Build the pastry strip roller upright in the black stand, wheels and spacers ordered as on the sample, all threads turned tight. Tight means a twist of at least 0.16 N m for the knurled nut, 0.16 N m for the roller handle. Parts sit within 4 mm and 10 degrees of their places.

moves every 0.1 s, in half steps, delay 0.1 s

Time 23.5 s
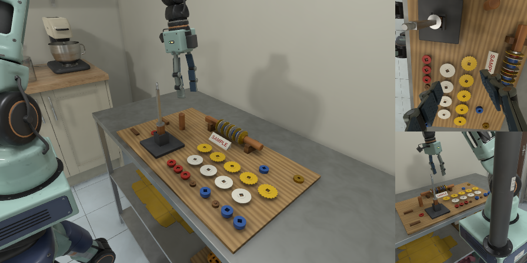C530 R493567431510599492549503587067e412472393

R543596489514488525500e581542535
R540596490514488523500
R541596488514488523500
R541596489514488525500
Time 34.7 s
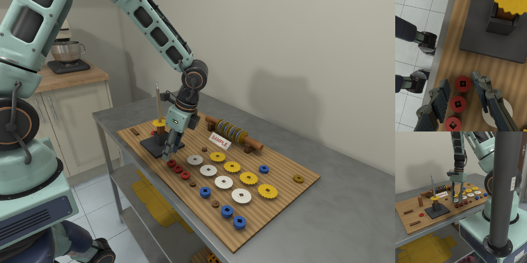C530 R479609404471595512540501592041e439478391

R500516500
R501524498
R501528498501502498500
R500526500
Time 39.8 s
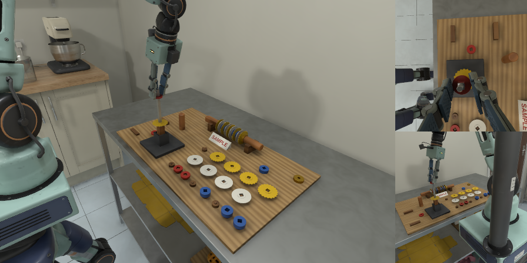C530 R466572436476595520563499578030e417467381

R500582500
R500572500
R500554500
R500532500
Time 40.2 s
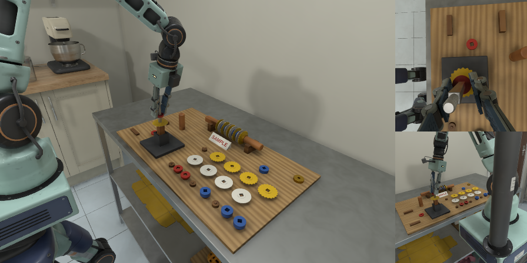C530 R466590436476595520563499578030e421471388

R499512497
R500504500500500500511
R500500500
hold
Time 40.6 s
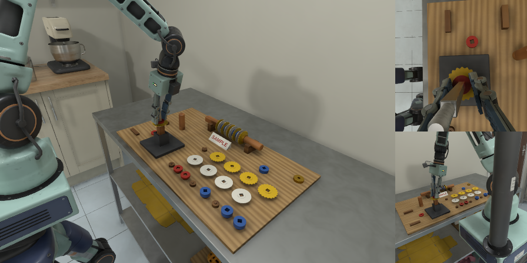C530 R466592435476595520563499578032e422471389

hold
hold
hold
R503490499
R509482493
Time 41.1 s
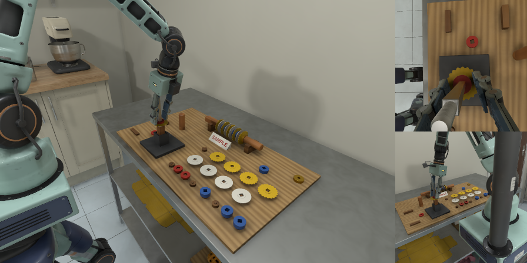C530 R466592435476595520563499578041e421471389

R529482477e505500498
R549492459500498500500
R566508442500496500500
R573524430500494500526
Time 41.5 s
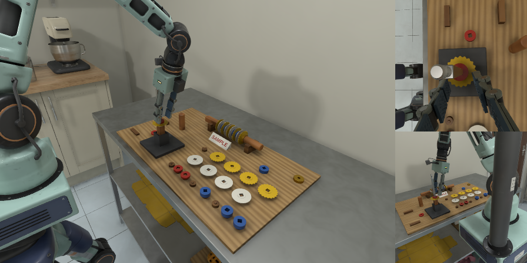C530 R472589431476595520562499578041e423471388

R575532426497492501500
R575532426497492501500
R573532426498492499500
R573532426501492498500
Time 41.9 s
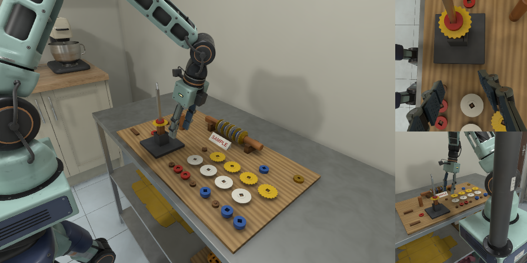C530 R490596413474595518557500582067e440478390

R571532429500492500500
R573534426498492499500e567542499
R573534426498492499500e564544496
R572532428499494497500e565546487
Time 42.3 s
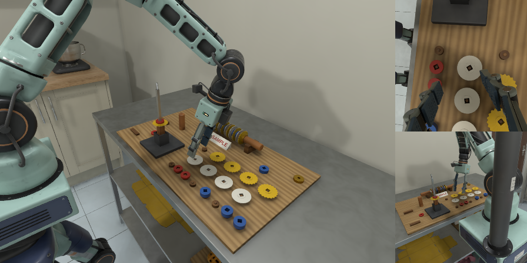C530 R506603397473595516552500585067e455487389

R569530431499494497500
R561528438500494500500
R546520454500494500500
R529514471
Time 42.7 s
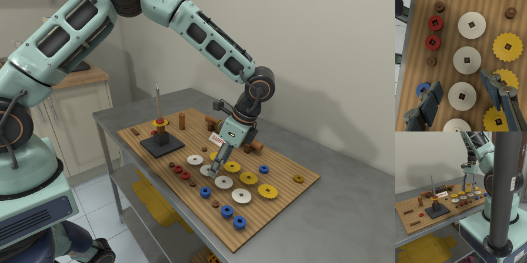C530 R520610383471595515548501588067e467497385

R511504489
hold
hold
hold
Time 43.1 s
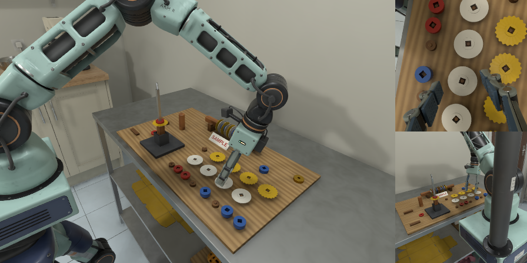C530 R523611380472595515547500588067e468498384

R500508500
R500516500
R499526502
R499530502
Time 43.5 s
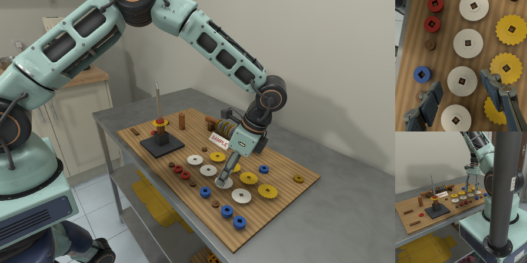C530 R522612380472595515547500588067e469498384

R498526499
R499520497
hold
hold
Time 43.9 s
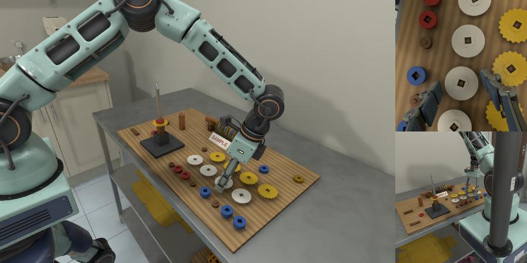C530 R522618380472595515547500588067e470501384

R502500501500500500482
hold
hold
hold
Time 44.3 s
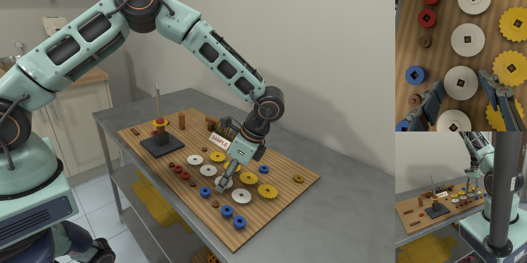C530 R522618380472595515547500588056e471501384

hold
hold
R500500500500500500492
hold
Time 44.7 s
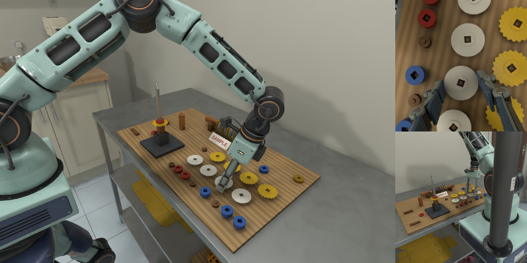C530 R522618380472595515547500588055e471501384

hold
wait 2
R499488502
R497472503
R483454515498498499500
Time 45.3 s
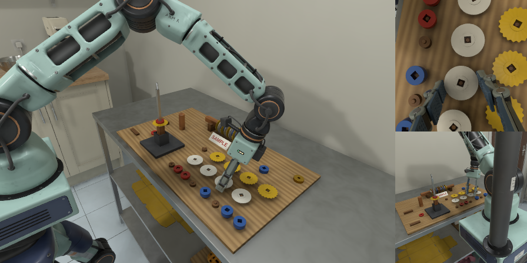C530 R522616381472595515547500588055e469500384

R469442529500496500500
R457432543500496500500e444450516
R449426551500494500500e437448518
R445424556499494502500
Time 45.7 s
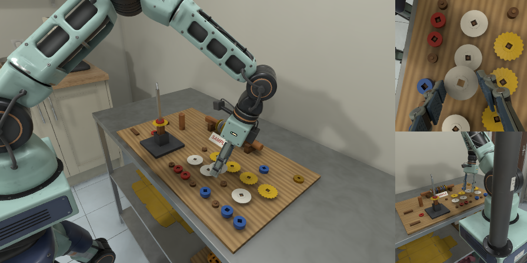C530 R515603388473595514545500589055e457488387

R445426556499494502500
R446426554
R444426553501496503500
R444426553501494503500
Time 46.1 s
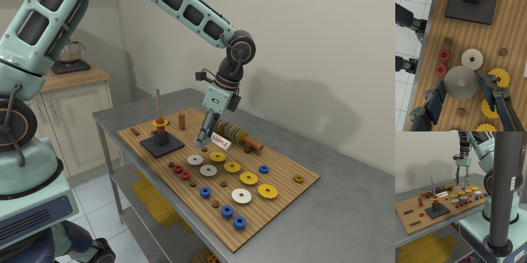C530 R503586400472595512542500591055e442478386

R446428554499494502500
R445426556501494503500
R446426554
R449426553501496503500
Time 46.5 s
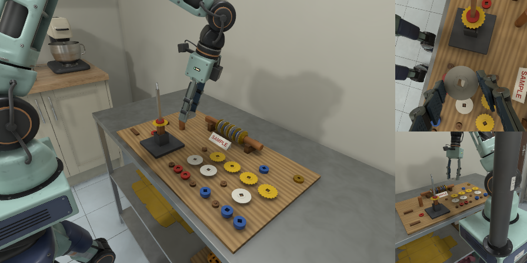C530 R491570412471595511538500593055e430470382

R445428556499494502500
R441432561500494500500
R439444562500494500500
R442468559501496503500
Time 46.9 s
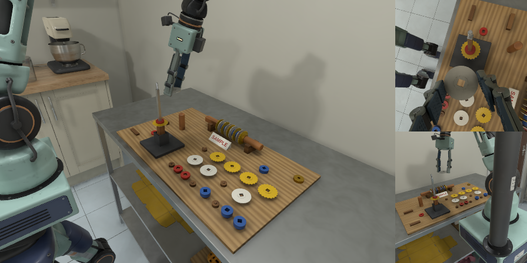C530 R479555424471595510534500594055e422466378

R443494557501496503500e477500508
R460506542
R474508526500498500500
R488506513
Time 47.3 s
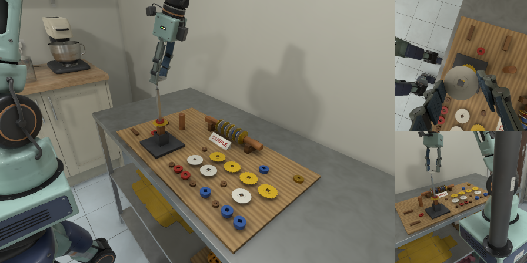C530 R468553435470595509532501595055e418467380

hold
R500500500502500501500
hold
R500502500
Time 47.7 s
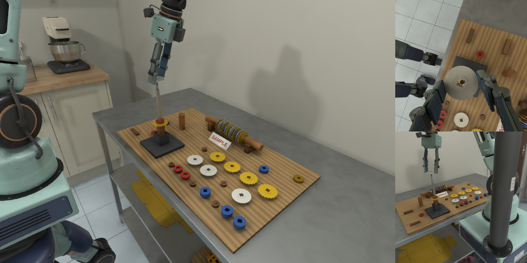C530 R467554436470595509531501595055e418467380

R500510500500498500500
R501520498498496499500
R501528498
R500534500
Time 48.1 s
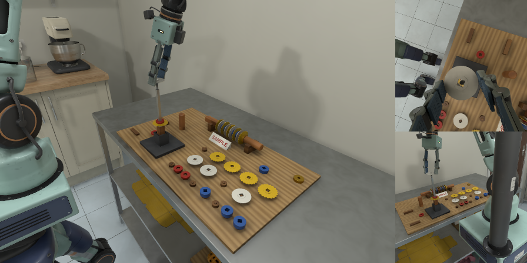C530 R467557436470595508529501596055e419467381

R500536500
R500538500
R500550500
R500566500
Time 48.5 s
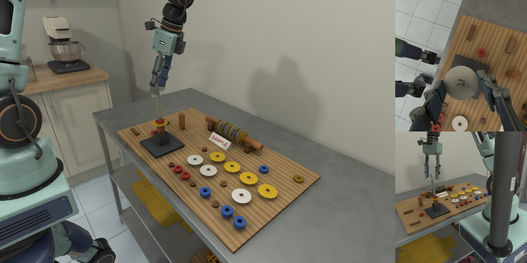C530 R467565436470595508530501596055e420469384

R500580500
R502582501
R500578500501500498500
R498572499
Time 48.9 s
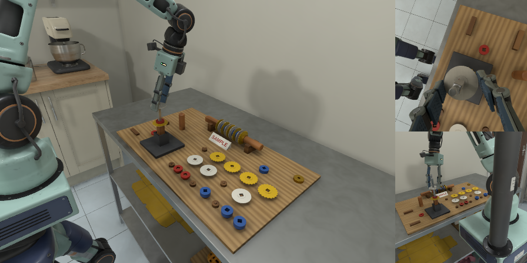C530 R467582436470595508530501596055e424473391

R500550500
R501530498
R501512498
R500502500500500500512
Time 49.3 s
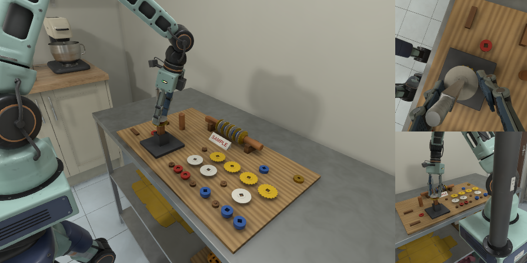C530 R467592435470595508529501596055e425475393

hold
hold
hold
hold
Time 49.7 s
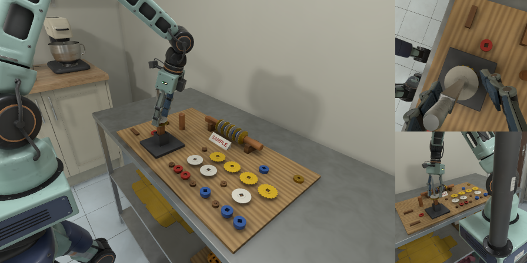C530 R467592435470595508529501596067e426475394

hold
R504490500
R512482496
R533484487
R553490476e521510506
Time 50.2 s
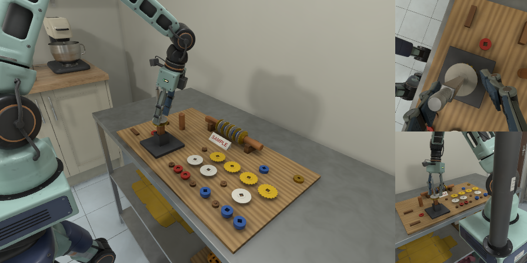C530 R469590435470595508529501596067e426474393

R558504452500504500500e525508501
R554514429500508500500e530504490
R552520413500510500500e535504484
R553522411500510500474e536506484
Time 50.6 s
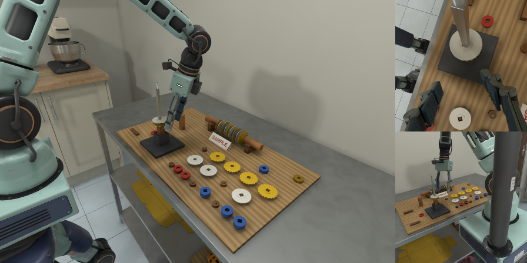C530 R481591423470595510533501594067e431476393

R552524409500508500500e538508485
R552522409500508500500
R552522407498510499500
R552522407498510499500
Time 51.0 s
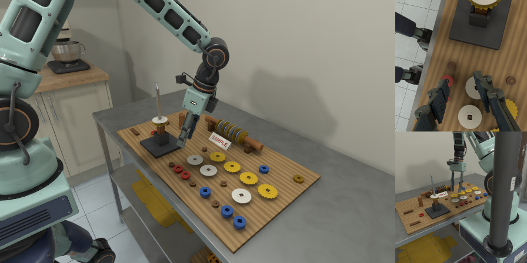C530 R493596403471595512540500592041e440478389

R552524407500510500500
R552524407500510500500
R552524409498510499500
R552522409499508497500e552530478
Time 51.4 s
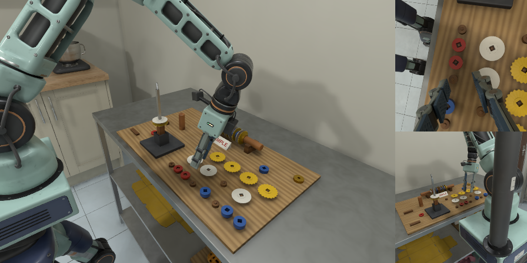C530 R504601382471595515547500588041e452482384

R552522409499508497500
R552524409498510499500
R549522416500510500500
R545520421500508500500
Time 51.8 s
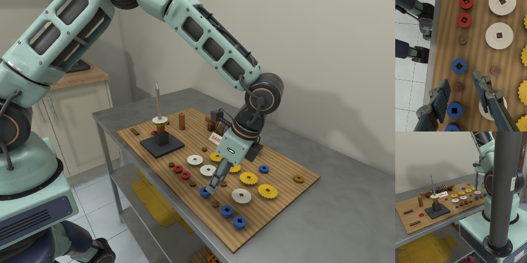C530 R515606362473595516553501585041e464490378

R532514442499506497500
R519508469499504497500
R508504486
hold
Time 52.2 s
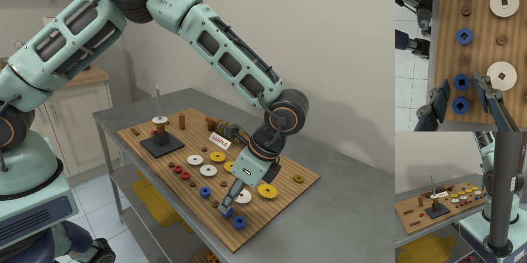C530 R521609351474595518556500583041e472495371

hold
hold
hold
R500506500
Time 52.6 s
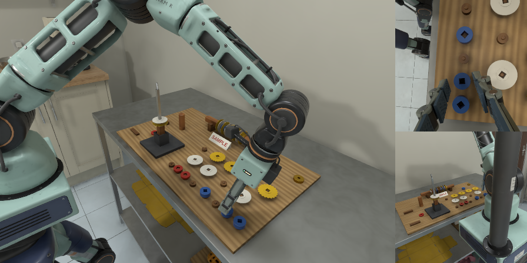C530 R521609351474595517556500583041e472495371

R500514500
R500524500
R502530501
R500526500
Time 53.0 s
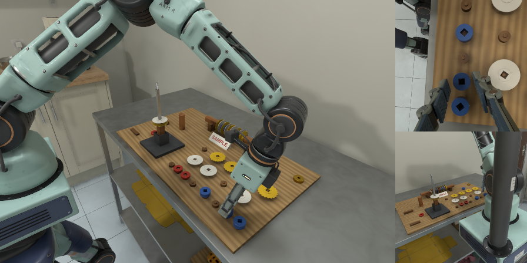C530 R521613351474595517556500583041e473497371

R500520500
R500510500
hold
hold
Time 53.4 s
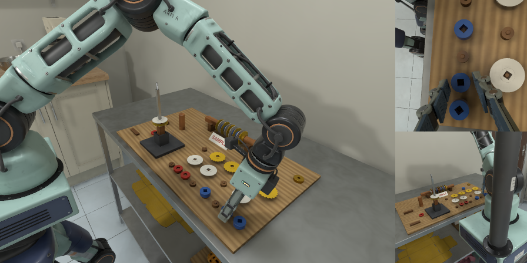C530 R522616351474595517556500583041e475499371

R500500500500500500482
hold
hold
hold
hold
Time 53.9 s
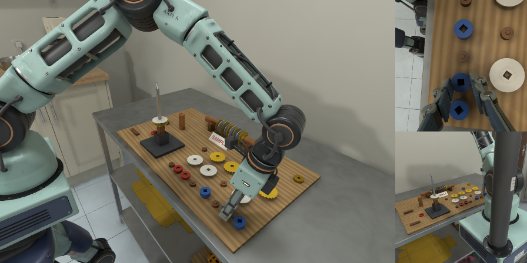C530 R522616351474595517556500583030e475499371

hold
hold
R500500500500500500490
hold
hold
